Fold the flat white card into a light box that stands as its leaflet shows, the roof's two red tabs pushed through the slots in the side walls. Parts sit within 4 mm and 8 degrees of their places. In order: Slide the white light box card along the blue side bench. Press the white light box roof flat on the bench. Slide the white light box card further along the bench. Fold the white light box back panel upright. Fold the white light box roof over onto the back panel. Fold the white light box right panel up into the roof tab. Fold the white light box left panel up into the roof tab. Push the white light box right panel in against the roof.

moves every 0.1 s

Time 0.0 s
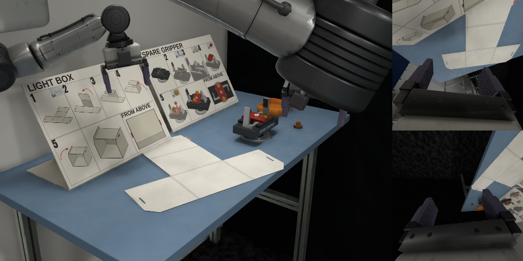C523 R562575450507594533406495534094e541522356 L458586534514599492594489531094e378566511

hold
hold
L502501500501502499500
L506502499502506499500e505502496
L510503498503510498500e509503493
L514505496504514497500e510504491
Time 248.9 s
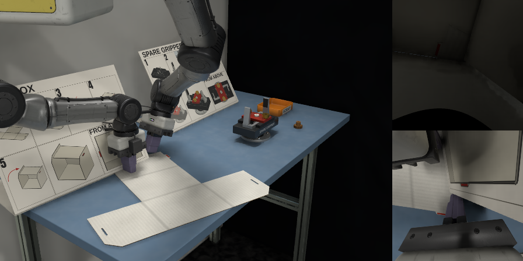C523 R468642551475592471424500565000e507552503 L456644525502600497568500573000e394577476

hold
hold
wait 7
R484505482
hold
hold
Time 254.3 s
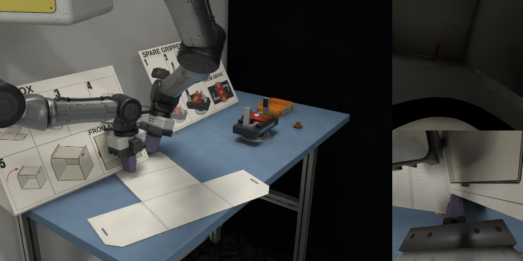C523 R468642551475592471424500565000e507552503 L456644525502600497568500573000e394577476

hold
hold
hold
L503514503
hold
hold
hold
hold
hold
R483506482
L502514503501503495500
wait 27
R484506482
hold
hold
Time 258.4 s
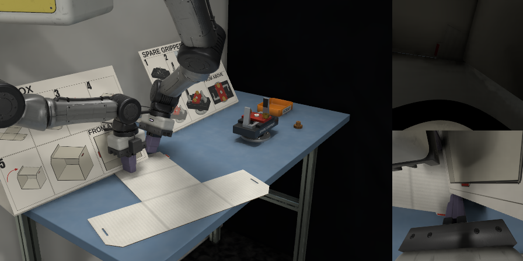C523 R468642551475592471424500565000e507552503 L456644525503600497568500573000e394577476

hold
hold
hold
hold
hold
hold
hold
hold
hold
hold
hold
hold
hold
hold
R484506482
L502514502
R483506481
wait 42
L503515502501502497500
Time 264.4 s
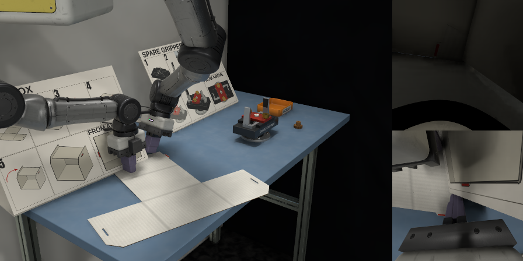C523 R468642551475592471424500565000e507552503 L456644525503600498568500573000e394577476

hold
hold
hold
hold
L502515502
R483506481
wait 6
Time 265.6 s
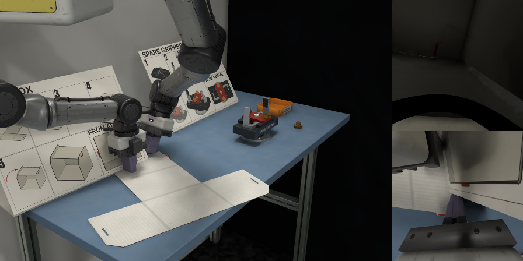C523 R468642551475592471424500565000e507552503 L457644526502600498568500573000e394577476

hold
hold
hold
hold
hold
hold
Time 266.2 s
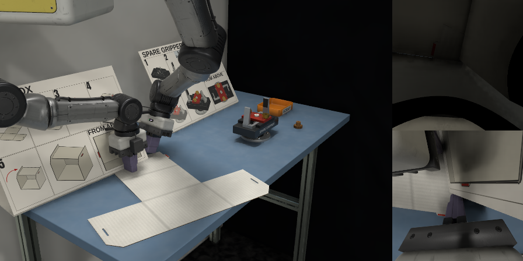C523 R468642550475592471424500565000e507552503 L457644526503600499569499573000e394577476

hold
hold
hold
hold
hold
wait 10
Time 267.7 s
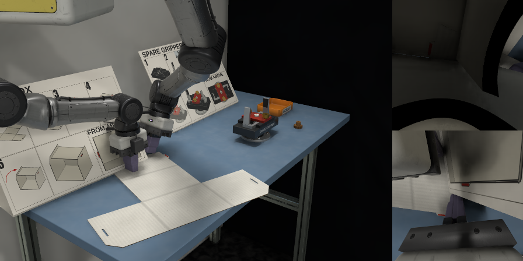C523 R468642550475592470424500565000e507552502 L458644527504600499569498573000e394577476

hold
hold
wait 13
R487505485 L496514496
R489504488498500502500 L497512496499501499500
R491503490498500501500 L497511496
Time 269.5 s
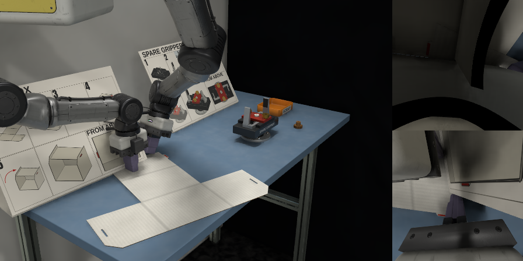C523 R467642550474592470424500565000e507552502 L458644527504600500569498572000e394577476

R494502492 L498509497499501499500e497500508
R495502495499500501500 L498508497e495499510
R497502497 L499507497e497499508
R500501498 L499505498499500500500e499499505
R502500500500500500500 L499504498
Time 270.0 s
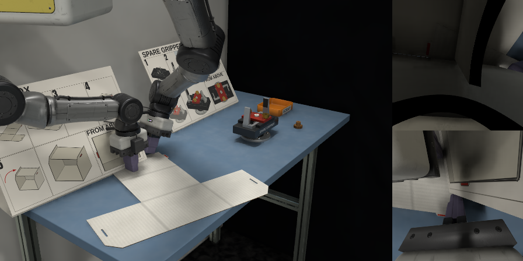C523 R467642550474592470424500565000e507552503 L458644527503600499569498572000e393576480

hold
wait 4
R500501499
hold
hold
R500501500 L501501497500500500540
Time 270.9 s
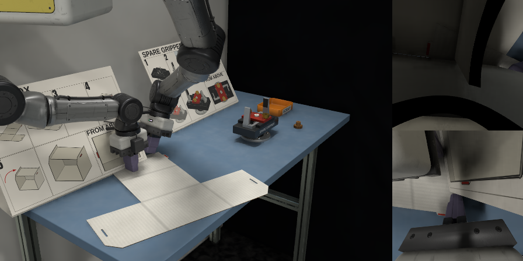C523 R468642550474592470424500565000e507552503 L458644527503600499569498572000e393576480

L501498496500500500540
R500500500499499501500 L500496494499501500540
L497496493499501500540
R500500501 L494498493500500500540
R501501500499500500500 L493500492500500501540
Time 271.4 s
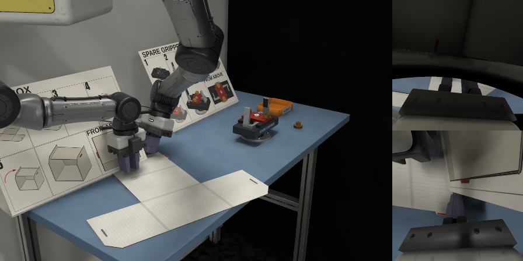C523 R468642550474591469423500564000e506552503 L456643523503600499569499572025e391577477

L492500491500501501540
R500500501499500501500 L492500491500501501540
R500500501 L493500492500500501540
R501500501 L493501493499500501540
L494501494499501500538
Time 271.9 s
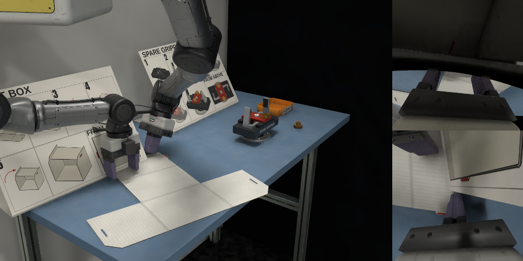C523 R468642550473591468423500564000e505552504 L452643519501600498570501571070e387579473

R500500500500499500500 L495500494500501500500
R500500500499499501500 L495501494
L495502495
R499500500 L496503498
R499500499 L497503500500500501500
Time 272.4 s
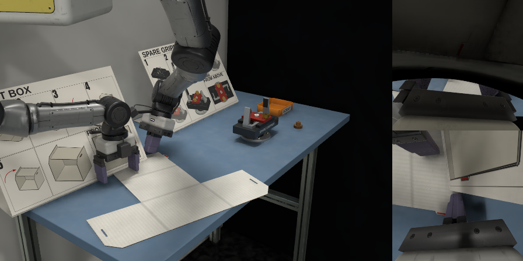C523 R468642551473590467423500564000e504552504 L450643516501600498571501571094e385579471

L498504500
R500501499 L499503501
R499500499 L500503501
R498500498 L499504501
L499505500
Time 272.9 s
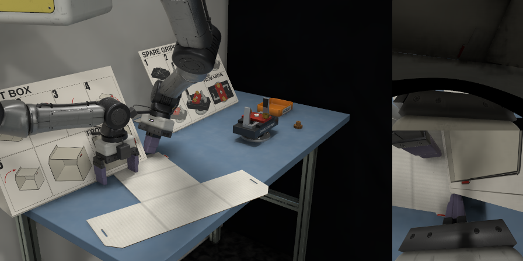C523 R467642550473590467423500564000e504552504 L450644517501600499571500571093e385579471

R499500499
L499505500
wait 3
R499501499 L498506499
hold
L498507499
R498500498 L498507499497500502500
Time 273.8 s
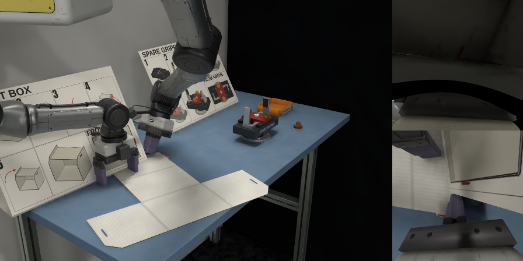C523 R467642550473590467423500564000e505552503 L450645517502600500571499571093e384579470

hold
L498508498
hold
R498501497
hold
hold
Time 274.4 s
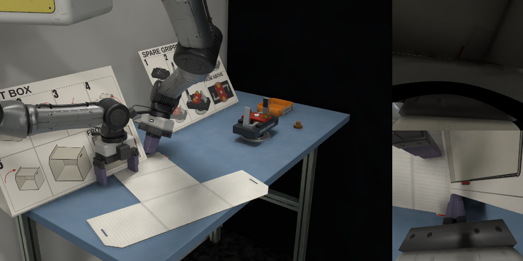C523 R467642550473590467423500564000e505552503 L450645517502600500571499571093e384579470

R497501498
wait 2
R497501497 L498509498
hold
R496501496 L498509498496499502500
L498510498
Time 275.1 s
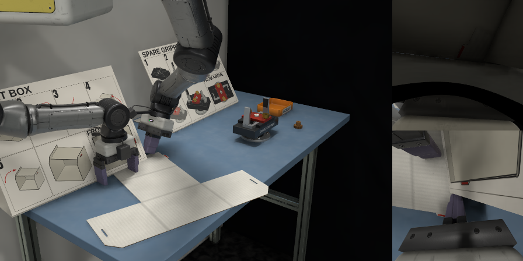C523 R467642550473591467423500564000e505552503 L450645517502600500570499571092e384579470

hold
R495502495 L498511498
hold
hold
R494501495
hold
L498511498
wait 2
R494502494 L498512498495501502500
L498512499
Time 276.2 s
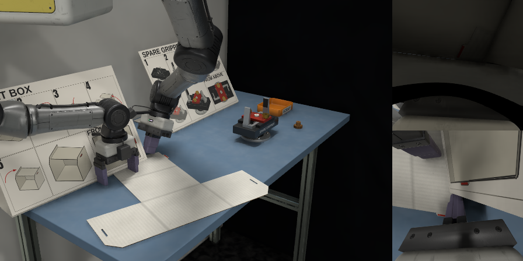C523 R467642550473591468423500564000e505552503 L450645517502600500570499572092e384579470

R493502493
L498513499
R492502493
R491502493 L498514499
R491502492 L498514499494501502500
hold
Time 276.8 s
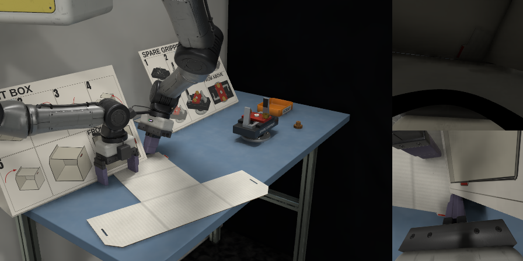C523 R467642550474591468423500564000e506552503 L450645517502600500570499572091e384579470

R491503492 L498515499
L498515499495501503500
hold
hold
R490502491
hold
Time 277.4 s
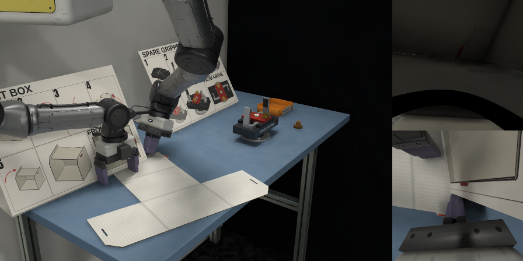C523 R467642550474591468423500564000e506552503 L450645517502600500570499572090e385579470

R490503491 L499515499
R489503490
L499515500
L499515500494502502500
R488503489
hold
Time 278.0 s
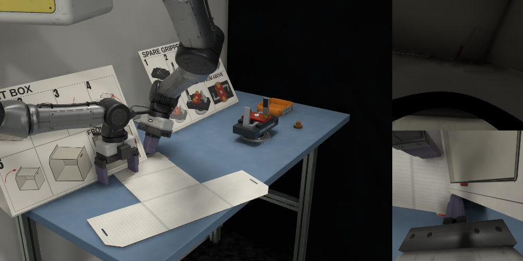C523 R467642550474591469423500564000e506552503 L450645517502600499570499571089e385579470

hold
hold
L500515500
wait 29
L500515500494502502500
hold
hold
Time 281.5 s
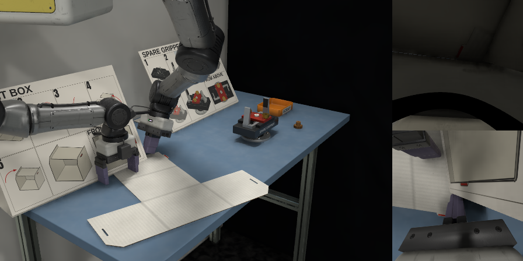C523 R467642550474591469423500564000e506552503 L450645517502600499570500571089e385579470

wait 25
R487504489
hold
hold
hold
hold
L500516500
hold
hold
hold
hold
hold
hold
hold
hold
hold
hold
hold
hold
hold
hold
hold
hold
hold
hold
hold
hold
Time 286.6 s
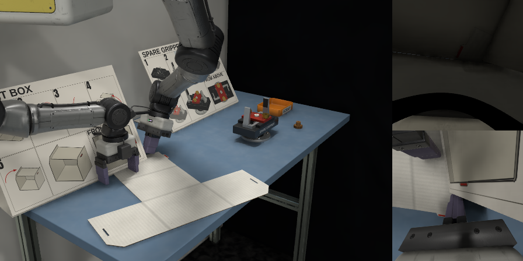C523 R467642550474591469423500564000e506552503 L450645517502600499570500571089e385579470

hold
hold
hold
hold
L500515500494502501500
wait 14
L501516500
hold
hold
hold
hold
hold
hold
hold
hold
hold
hold
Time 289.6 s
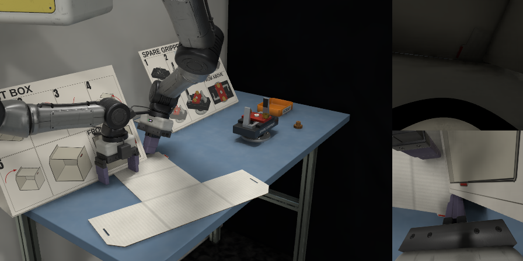C523 R467642550474591469423500564000e506552503 L450645517503600498570499571089e385579470

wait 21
R487503488
hold
hold
hold
hold
hold
hold
hold
hold
hold
hold
hold
hold
hold
hold
L501515500
hold
hold
hold
hold
hold
hold
hold
hold
hold
hold
hold
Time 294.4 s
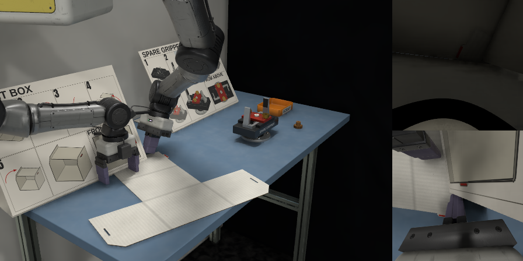C523 R467642550474592469423500564000e506552503 L450645517502600498570500571089e385579471

hold
hold
hold
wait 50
L501515500494502503500
hold
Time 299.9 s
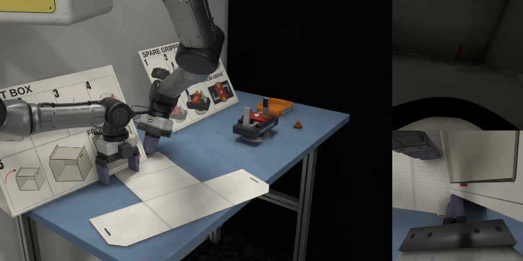C523 R467642550474592469423500564000e506552503 L451644517501600498570501571089e385579471

L501515500495502502500
hold
hold
hold
hold
hold
hold
hold
hold
hold
hold
hold
hold
hold
hold
hold
R487504487
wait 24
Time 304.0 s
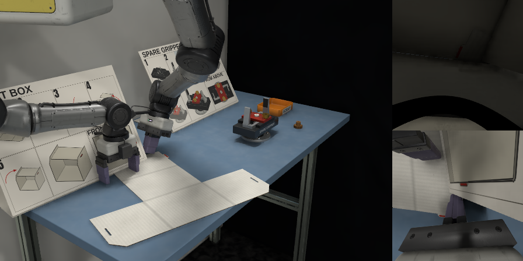C523 R467642550474592469423500564000e506552503 L451644518501600498570500571089e386579471

hold
hold
hold
hold
hold
hold
hold
hold
hold
hold
hold
hold
hold
R486504487
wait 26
L500515499494503501500
hold
hold
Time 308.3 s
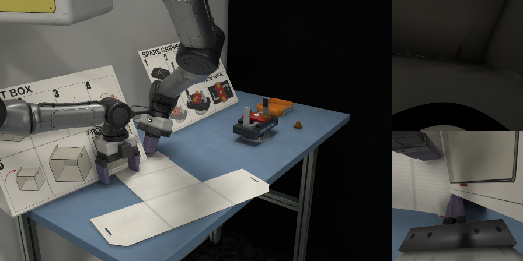C523 R467642550474592469423500564000e506552503 L451644518502600498570500571089e385579471

L501515499495502502500
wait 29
R486504487
hold
hold
hold
hold
hold
hold
hold
hold
hold
hold
hold
hold
hold
hold
hold
hold
hold
hold
hold
hold
hold
hold
hold
hold
hold
hold
hold
hold
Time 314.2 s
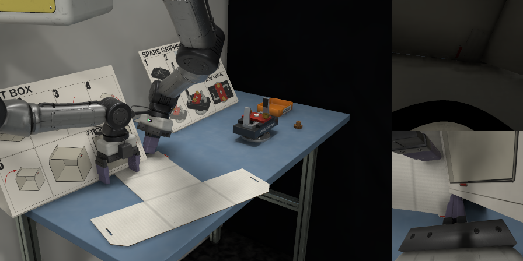C523 R467642550474592469423500564000e506553503 L451644518502600498570500571089e386579471

hold
hold
hold
hold
L501515499
R486504486
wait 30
L501516499
hold
L501516499494503501500
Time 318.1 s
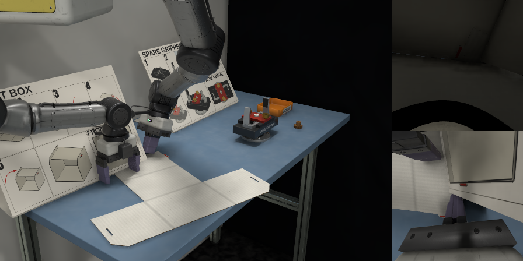C523 R467642549474592469423500564000e507553502 L451644518502600498570500571089e386579471

hold
hold
hold
hold
hold
hold
hold
hold
hold
hold
hold
R486504486
hold
hold
hold
hold
hold
hold
hold
hold
hold
hold
hold
hold
hold
hold
hold
hold
hold
hold
hold
hold
hold
hold
hold
hold
hold
hold
hold
R485504486
hold
hold
hold
L501515499
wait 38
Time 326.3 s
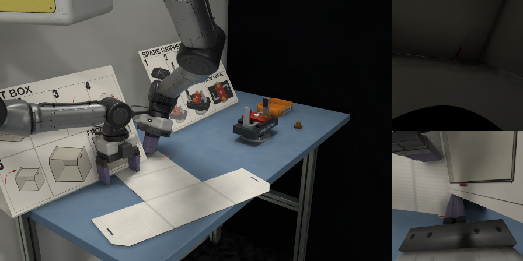C523 R467642549475592469423500564000e507553502 L451644518502600498570500571089e386579471

hold
hold
hold
hold
hold
hold
hold
hold
hold
L502515499
hold
hold
hold
hold
hold
hold
hold
R486504485
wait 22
R485505485
hold
hold
hold
hold
hold
hold
hold
hold
hold
hold
hold
hold
hold
hold
hold
hold
hold
hold
hold
hold
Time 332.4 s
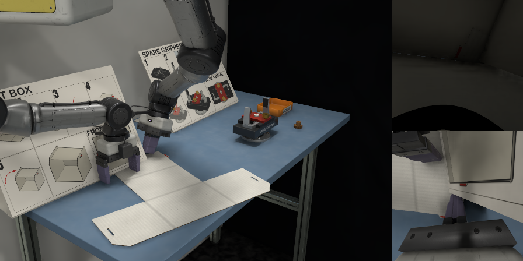C523 R467642549475592469423500564000e507553502 L451644518502600498570500571089e386579471

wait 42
R485504485
hold
hold
hold
hold
hold
hold
hold
L502515499
hold
hold
L502515498
hold
hold
hold
hold
hold
hold
hold
hold
hold
hold
hold
hold
hold
hold
hold
hold
hold
hold
hold
hold
hold
hold
hold
R485505485
hold
hold
hold
L502515499495504501500
hold
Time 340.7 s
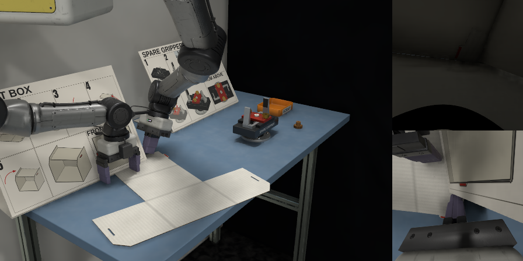C523 R467642549475592469423500564000e507553502 L451644518502600498570500571089e386579471

hold
hold
hold
hold
hold
hold
hold
hold
hold
hold
hold
hold
hold
hold
hold
L502515498
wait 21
R485504485
hold
hold
hold
hold
hold
Re496502500
hold
hold
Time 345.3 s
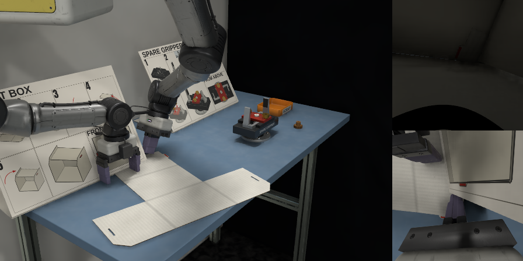C523 R467642549475592469423500564000e508552503 L451644518502600498570500571089e386579471

hold
hold
hold
hold
hold
hold
R484505485
L502515499495504502500
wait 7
R487504486 L501515498
R488504487 L500516498
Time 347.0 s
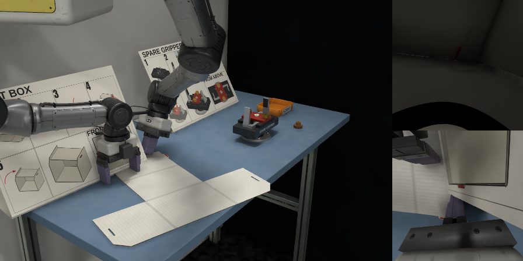C523 R466642549474592469423500564000e507552503 L451644518502600498570500571089e386579471

R489504488 L500516497494504502500
R490503489
R491503490 L499516496
hold
R492502491 L499516496493504502500
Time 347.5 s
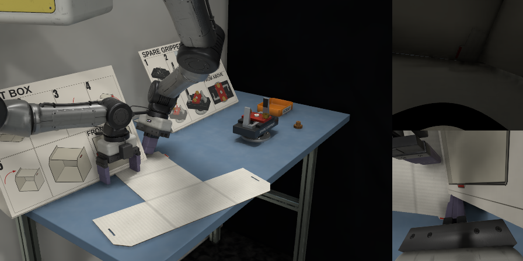C523 R466642549474591468423500564000e507552503 L451645517502600498570500571090e386579471

R493502492 L498517495e506498514
hold
hold
R494502493
R495502494
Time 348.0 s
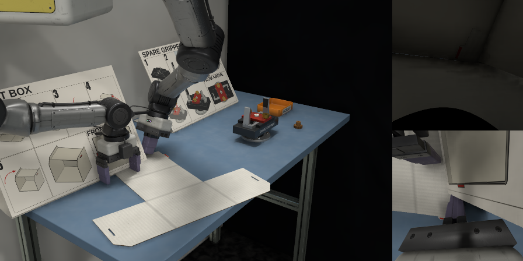C523 R466642549474591468423500564000e506552503 L451644517503600498570500571090e385579472

R495501495 L498516495493504503500
R496501495
R497501496 L497516494
R497501497 L497516494493504504500
R498500498
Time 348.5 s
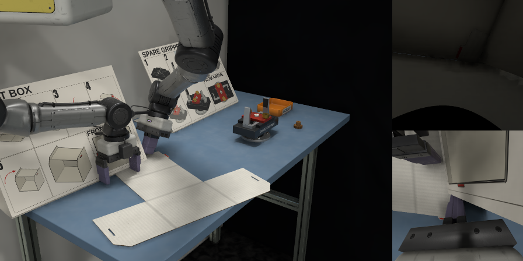C523 R466642549473591467423500564000e506552503 L451644517502600498570500571092e385579472

L497516494
R499500498
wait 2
R500500500
R501500501
R503500501
R504501501500501500500
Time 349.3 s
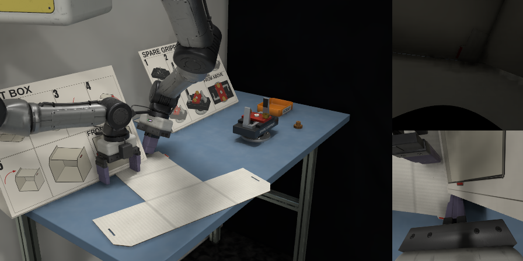C523 R466642549473590467423500564000e505552504 L451644517502600498570500571092e386579472

R504501499
R503500498499501501500
R503500497
R502500497499501500500
R501501497
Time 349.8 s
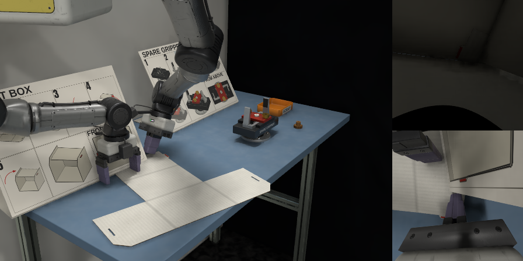C523 R468642549471590467424500565000e506552503 L451644517502600498570500571092e386579472

R500501497500501500500
R499501497
R500501497
R499501497
R498501496
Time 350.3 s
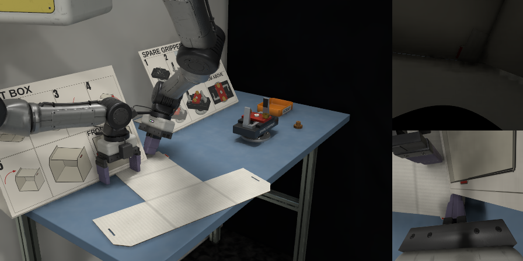C523 R467642548471590467425500566000e507552503 L451644517502600498570500571092e386579472

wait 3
R497502495
R496502495
R496502494 L498516495
R495502494 L498517495494504503500
R495502493
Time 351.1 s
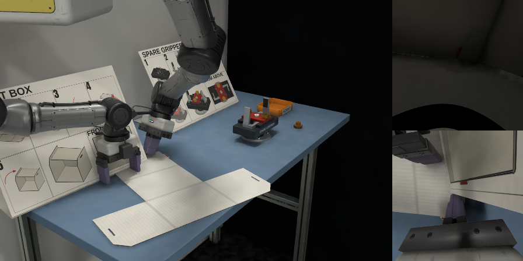C523 R467642548472590468425500566000e507552502 L451644517502600498570500571091e386579472

R494502493
R494502492 L498516495
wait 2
R493502492 L498516496
R492503491
L499516497
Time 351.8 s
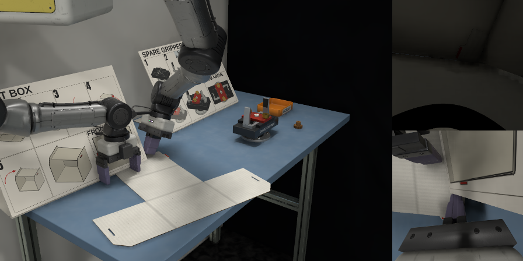C523 R467642548472591468425500566000e508552502 L451644517502600498570500571091e385579472

R491503490
L499516497494504503500
R490503489 L499516498
L500516498494504502500
R489503488
hold
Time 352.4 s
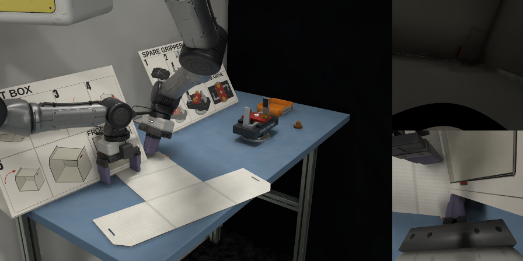C523 R467642548472591469425500566000e508553502 L451644518502600498570500571090e386579472

hold
hold
L500516499
hold
hold
hold
hold
hold
hold
hold
hold
hold
hold
hold
hold
hold
hold
hold
hold
hold
hold
hold
hold
hold
hold
hold
hold
hold
hold
hold
hold
hold
hold
hold
hold
hold
hold
hold
hold
R488504488
hold
hold
hold
hold
hold
hold
hold
hold
hold
hold
hold
hold
L500516499
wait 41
L500516499
hold
hold
hold
hold
hold
hold
L500515499
hold
hold
hold
hold
L500515500
R488503488
hold
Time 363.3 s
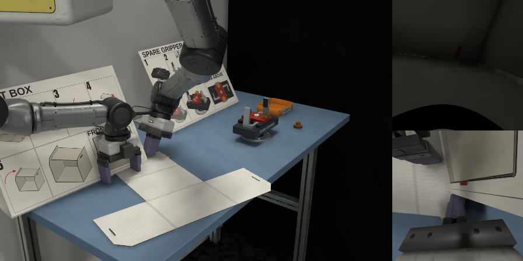C523 R468642548472591469425500566000e508553502 L452644518502600498570500571089e386579472

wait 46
L500516500
hold
hold
hold
L500516499495503501500
hold
hold
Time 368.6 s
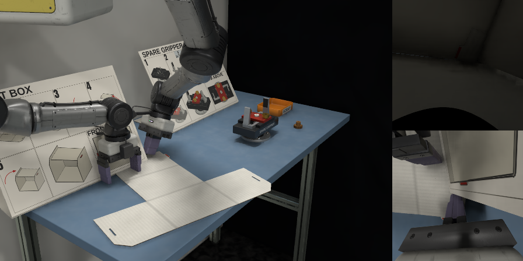C523 R468642548472591469425500566000e508553502 L452644518503600498570500571089e386579472

hold
hold
hold
hold
hold
hold
hold
hold
hold
hold
hold
hold
hold
hold
hold
hold
hold
hold
hold
hold
hold
hold
hold
hold
hold
hold
L500515500
hold
hold
hold
hold
R488504488
hold
hold
hold
hold
hold
hold
hold
hold
hold
hold
hold
L501516500
R488503488
hold
hold
L500516499495504502500
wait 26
L500515500495503502500
hold
hold
hold
hold
hold
hold
hold
hold
hold
hold
hold
hold
L501516500
hold
